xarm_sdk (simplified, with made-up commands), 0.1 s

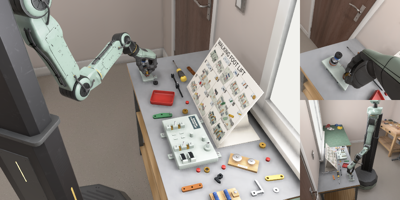R 623 -120 55, 2 -2 -100, 78 -63 3, 10, tips 20 41 149, 31 72 150, 8 70 150, -14 48 80. Base. Camera -578 -664 965, 70 31 -65, 37 -93 -5
arm.set_servo_cartesian([623.2, -120.4, 54.5, 178.5, 0.1, 51.0])
arm.set_gripper_position(74)
arm.move_thumb(19.8, 41.4, 148.5)
arm.move_index(30.8, 71.6, 149.9)
arm.move_middle(8.2, 69.5, 149.7)
arm.move_ring(-13.6, 48.4, 79.8)
base.move(0.0, 0.0, 0.0)

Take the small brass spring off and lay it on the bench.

arm.set_gripper_position(18)
arm.move_thumb(19.8, 45.4, 148.5)
arm.move_index(30.8, 66.6, 149.9)
arm.move_middle(8.2, 64.5, 149.7)
arm.move_ring(-13.6, 48.4, 79.9)
base.move(0.1, 0.0, 0.0)
